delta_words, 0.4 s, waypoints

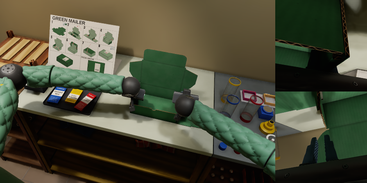R 267 784 772, 21 52 83, -97 1 24, 16. L 24 870 821, 13 86 49, -97 0 25, 10. Base. Camera 896, 3 71 71, 100 -4 0

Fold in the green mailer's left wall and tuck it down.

R right 16 down 13 near 26 tipnear 27 ccw 4 tipleft 5 L left 56 down 2 away 15 tipaway 0 close 1
